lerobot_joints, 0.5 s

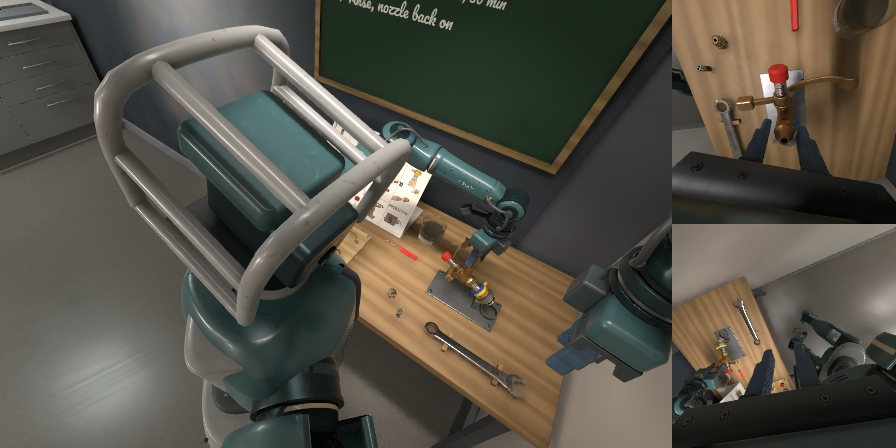R joints 142 37 -99 95 -46 109 -65, 358 -160 505, 1 0 -100, -80 -60 0, 28. L joints 98 32 -105 76 -80 81 -23, 552 190 179, -1 0 -100, 91 41 -1, 35. Torso joints 425. Base. Camera 53 -253 850, 15 66 -73, 99 -15 7
{"right_j1.pos": 142.1, "right_j2.pos": 36.9, "right_j3.pos": -99.0, "right_j4.pos": 94.5, "right_j5.pos": -46.5, "right_j6.pos": 108.6, "right_j7.pos": -64.8, "right_grip.pos": 25, "left_j1.pos": 97.8, "left_j2.pos": 31.6, "left_j3.pos": -105.5, "left_j4.pos": 75.7, "left_j5.pos": -80.2, "left_j6.pos": 81.3, "left_j7.pos": -23.3, "left_grip.pos": 32, "t1.pos": 425.2, "forward.pos": 0.0, "left.pos": 0.0, "turn_left.pos": 0.0}

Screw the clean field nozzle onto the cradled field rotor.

{"right_j1.pos": 142.1, "right_j2.pos": 36.8, "right_j3.pos": -98.9, "right_j4.pos": 94.5, "right_j5.pos": -46.4, "right_j6.pos": 108.7, "right_j7.pos": -64.8, "right_grip.pos": 25, "left_j1.pos": 99.6, "left_j2.pos": 31.4, "left_j3.pos": -108.4, "left_j4.pos": 75.9, "left_j5.pos": -78.2, "left_j6.pos": 79.5, "left_j7.pos": 37.2, "left_grip.pos": 32, "t1.pos": 424.9, "forward.pos": -0.2, "left.pos": 0.2, "turn_left.pos": 0.0}
